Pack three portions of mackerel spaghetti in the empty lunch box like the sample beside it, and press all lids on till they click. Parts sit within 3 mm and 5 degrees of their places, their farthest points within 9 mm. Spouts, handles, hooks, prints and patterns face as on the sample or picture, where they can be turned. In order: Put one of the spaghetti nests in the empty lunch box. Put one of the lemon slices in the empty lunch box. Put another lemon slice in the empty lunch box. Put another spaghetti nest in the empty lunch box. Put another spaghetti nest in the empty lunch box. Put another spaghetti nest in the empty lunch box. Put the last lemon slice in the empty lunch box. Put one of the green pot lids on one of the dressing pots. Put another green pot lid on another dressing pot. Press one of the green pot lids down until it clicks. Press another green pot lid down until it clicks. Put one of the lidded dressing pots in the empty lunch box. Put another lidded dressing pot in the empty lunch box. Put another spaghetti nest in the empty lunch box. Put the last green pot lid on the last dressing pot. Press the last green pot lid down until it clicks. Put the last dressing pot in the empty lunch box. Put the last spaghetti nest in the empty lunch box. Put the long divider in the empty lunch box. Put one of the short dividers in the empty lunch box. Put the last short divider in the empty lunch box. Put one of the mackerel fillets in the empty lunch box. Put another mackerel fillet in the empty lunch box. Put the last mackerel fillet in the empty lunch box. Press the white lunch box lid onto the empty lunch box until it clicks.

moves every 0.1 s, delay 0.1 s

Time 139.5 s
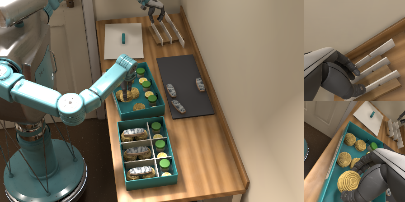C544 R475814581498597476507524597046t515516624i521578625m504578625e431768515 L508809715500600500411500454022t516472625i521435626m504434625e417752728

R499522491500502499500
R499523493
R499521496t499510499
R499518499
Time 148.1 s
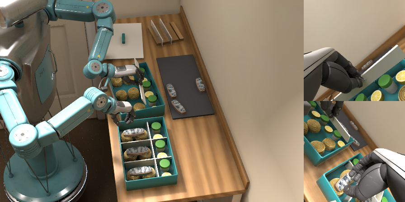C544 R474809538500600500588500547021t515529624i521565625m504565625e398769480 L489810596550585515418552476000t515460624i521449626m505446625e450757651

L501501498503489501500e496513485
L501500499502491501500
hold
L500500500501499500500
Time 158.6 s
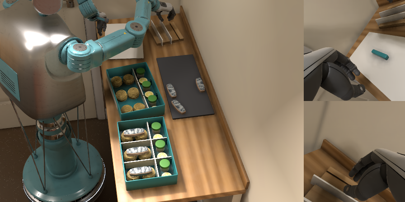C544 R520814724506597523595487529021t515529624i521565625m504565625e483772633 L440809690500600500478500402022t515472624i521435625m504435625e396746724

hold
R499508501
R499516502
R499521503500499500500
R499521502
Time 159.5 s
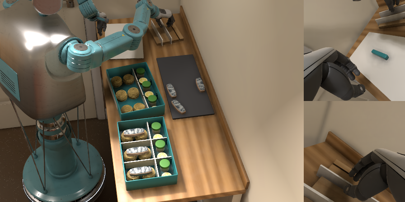C544 R520826726506597523595487530021t515529624i521565625m504565625e479777635 L440809690500600500478500402022t515472624i521435625m504435625e396746724

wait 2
R500500500
hold
Rt500503500i500499500m500497500
Rt500505500i500496500m500495500
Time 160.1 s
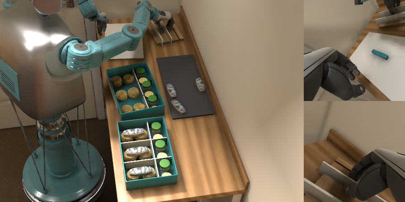C544 R519828726506597523595487529021t515529624i521565625m504565625e478778636 L440809690500600500478500402022t515472624i521435625m504435625e396746724

Rt500505500m500495500
Rt500504500i500496500m500495500
Rt500504500i500496500m500495500
Rt500504500i500496500m500495500
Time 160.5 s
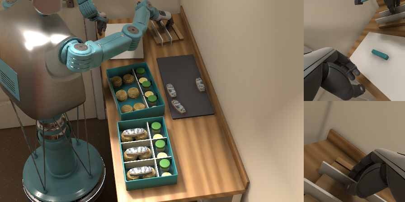C544 R519828726506597523595487529011t515534624i521561625m504559626e478778636 L440809690500600500478500402022t515472624i521435625m504435625e396746724

Rt500504500i500496500m500494500
Rt500504500i500496500m500494500
Rt500504500i500496500
Rt500499500i500496500m500500499
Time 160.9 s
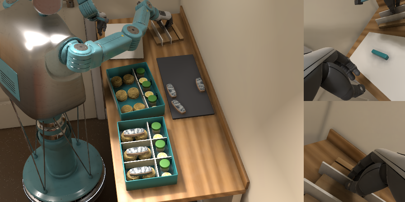C544 R519828726506597523595487529003t515537625i521556625m504553626e478778635 L440809690500600500478500402022t515472624i521435625m504435625e396746724

Ri500495500
Rt500503499i500498500m500497499
Rt502524491i499489495m500490496
Rt505542478i498478487m501484492
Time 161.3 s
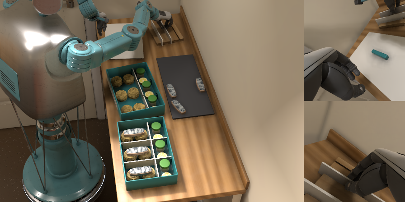C544 R519828726506597523595487530001t515537625i521553626m504553626e478778635 L440809690500600500478500402022t515472624i521435625m504435625e396746724

Rt508551464i498469479m502480487
Rt509549465
Rm503479487
Rt508548466
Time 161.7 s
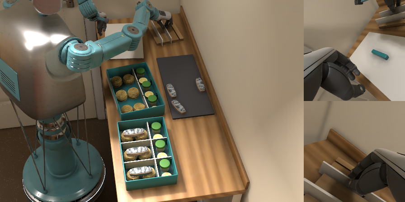C544 R519828726506597523595487530000t515541624i521552625m503553626e478778635 L440809690500600500478500402022t515472624i521435625m504435625e396746724

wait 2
R500499500
R500493500
R500486500 L501500500
R500479500 L506501503500503500500e500492497
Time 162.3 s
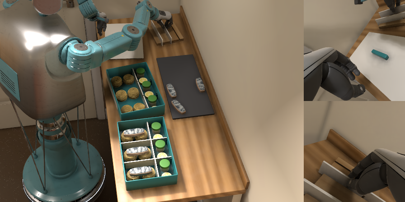C544 R519827726506597523595487530000t515541624i521553625m503553626e479778635 L440809690500600500478500402022t515472624i521435625m504435625e396746724

R500477499 L512502506501506501500e500487496
R501477495500498500500 L520503510502509502500e500492498
R502480487500495499500 L526504514502511502500e500499500
R503484473501491498500e536500461 L532505517503514502500
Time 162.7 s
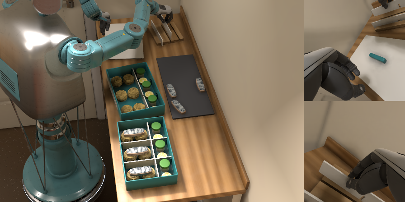C544 R519818726506597524594487531000t515541624i521553625m503552626e482774633 L445810692498600501470501404022t515472624i521435625m504435625e396743723

R504488460501488497500 L537506519503516501500e501507501
R504491450502484497500 L539506519503518501500e502510501
R504496445502482497500 L540507521504518501500e504509499
R505498443502482497500 L541507521504518501500e506508497
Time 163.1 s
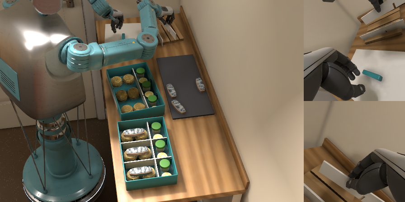C544 R521812710506596527587482546000t515541624i521553625m503552626e498775612 L460812700496600506449503414022t515472624i521435625m504435625e397745723

R504497442502481497500 L541506521504518501500e507508496
R504497442503481497500t508547467m502478486 L541507521505519500500e507510496
R504497442503481497500 L541507521505519500500e509511494
R503498443503481497500 L540507520504518500500e509511493
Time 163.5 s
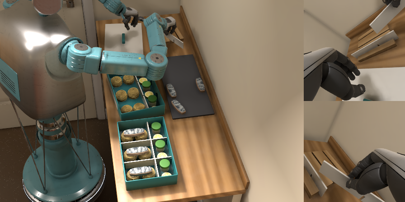C544 R523810686504595532570475567000t515541624i521553625m504552626e506775581 L478815710496599514428507431022t515472624i521435625m504435625e400749722

R500498444504481498500 L539507520504518499500e510511492
R493498446504481498500 L536507519504517499500
R486498449504481498500 L533506517503515499500
R477497453504481499500 L528505514503513499500
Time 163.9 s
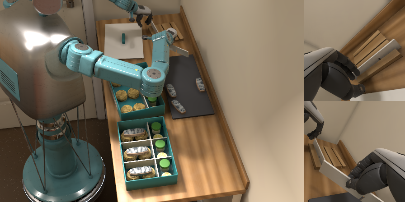C544 R522809662498593537548469582000t516541624i521553625m504552626e502770552 L494818719500598520413510452022t515472624i521435625m504435625e405753718

R470497455505481499500 L523504511502511498500
R465497458505481499500 L518503508501508498500
R463497460505481499500 L513503506501506499500
R461497461505481500500 L507501504
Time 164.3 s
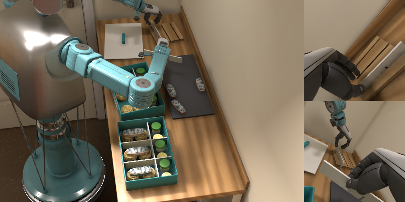C544 R509808643490591541524462589000t516541624i521553625m504552626e492764533 L505820724505597523406512467022t515472624i521435625m504435625e409759714

R461497461505481500500
R461498461505481500500 L501500500
R461498462505481501500e472495477
R464500464505482502500e476497483 L500500500
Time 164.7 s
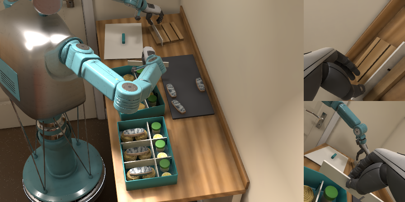C544 R492807626479588543498456590000t516541624i521553625m504552626e480757520 L507820725506597523405513470022t515472624i521435625m504435625e410760712

R469502468504484502500e481497488
R477507477503488501500
R486511486502493501500
R494509493
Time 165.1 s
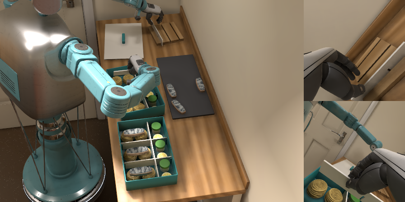C544 R478807613468585543479450584000t516541624i521553625m504552626e471756514 L506820725506597523405513470022t515472624i521435625m504435625e410760713

R498504497500498500500
hold
hold
R501502501500499498500 L500507500
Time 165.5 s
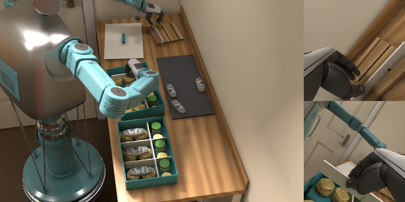C544 R476810611466584542477449583000t516541624i521553625m504552626e470756514 L506820725506597523405513470022t515472624i521435625m504435625e410760713

R501504501501498496500 L500513500501500500500
R501505501501497496500t507547468m501478485 L500516499
R501504500501498496500 L500514499
R500506500501499497500 L500511500
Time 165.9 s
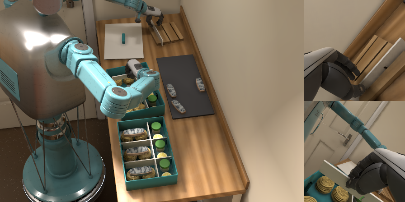C544 R477811611469585542472449582000t516541624i521553625m504552626e472757514 L507824725506597524405513470022t515472624i521435625m504435625e410763712

R499507500 L500508501
R498506499 L500505500
R497505499
R498505499500500502500
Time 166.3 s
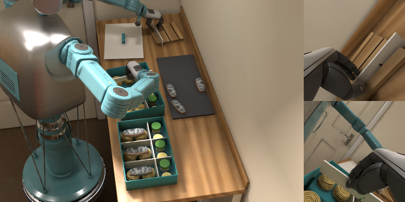C544 R476814611471585543470449581000t516541624i521552625m504552626e472757515 L507828725506597524406513470022t515472624i521435625m504435625e410765711

R500506500499500503500
R502507501499500503500
R502507501499500502500
R501504500
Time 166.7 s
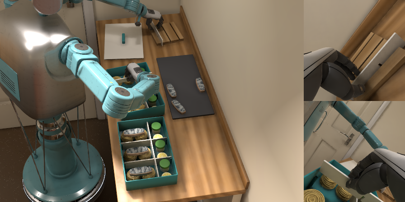C544 R476816611468585542472449581000t516541624i521552625m504552626e474758516 L507828725506597524405513470022t515472624i521435625m504435625e410765711

hold
hold
R501500499500499501500
R501500498
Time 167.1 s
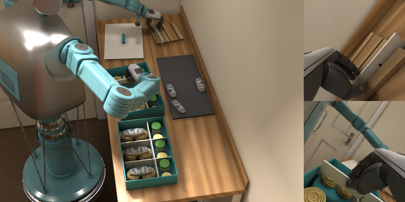C544 R476817611467585542472449582000t516541624i521552625m504552626e474758516 L507828725506597524405513470022t515472624i521435625m504435625e410765711

R501502499499499500500
R500505500
R500507500500500500500
R500506500t506547468m501477484
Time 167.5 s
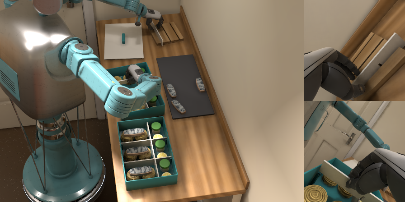C544 R476819611466585540471450582000t516541624i521552625m504552626e475758517 L507828725506597524405513470022t515472624i521435625m504435625e410765711

R501505500
R500504500499500500500
R499502502493500498500
R498500504487500496500
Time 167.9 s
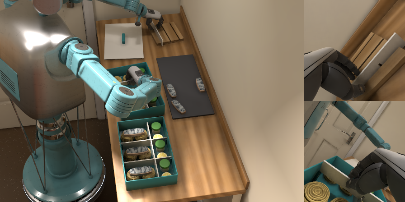C544 R477821611466585539472451582000t516540624i521552625m504552625e476759517 L506828725506597524405513470022t515472624i521435625m504435625e410765711

R498498505484500495500
R499498506482500495500
R499499507482500495500
R499501507483501495500
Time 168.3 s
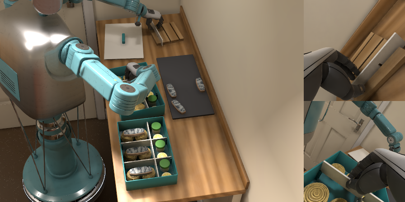C544 R476821613473595517468474591000t516540624i521552625m504552625e478758519 L506828725506597524406513470022t515472624i521435625m504435625e410765711

R499502504489501497500
R500503502
R501503501
R501503500
